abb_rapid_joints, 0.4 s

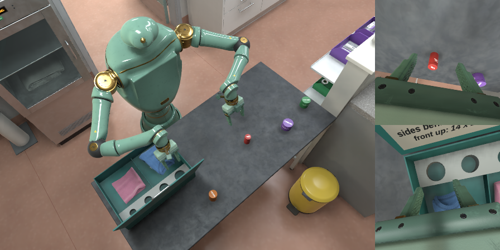R joints 69 46 -69 116 89 -109 -82, 499 -201 132, 35 -1 -94, 0 -100 1, 61. L joints 82 49 -83 111 89 -96 -87, 517 220 131, 35 0 -94, -1 100 0, 80. Torso joints 335. Base. Camera 1014 -394 1398, -43 26 -86, 62 78 -8
T_ROB_R: MoveAbsJ [69.1,46.1,-68.7,115.7,89.2,-109.0,-81.9], vmax, fine, tool0;
T_ROB_R: g_MoveTo 61.4;
T_ROB_L: MoveAbsJ [81.6,49.1,-83.3,111.5,89.3,-95.5,-86.9], vmax, fine, tool0;
T_ROB_L: g_MoveTo 80.3;
Set_torso [334.7];
Set_base [0.0,0.0,0.0];

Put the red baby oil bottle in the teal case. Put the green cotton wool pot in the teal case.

T_ROB_R: MoveAbsJ [69.2,45.9,-68.7,115.6,89.4,-109.2,-81.8], vmax, fine, tool0;
T_ROB_L: MoveAbsJ [81.6,49.2,-83.3,111.4,89.2,-95.4,-87.1], vmax, fine, tool0;
Set_base [8.5,116.6,0.1];
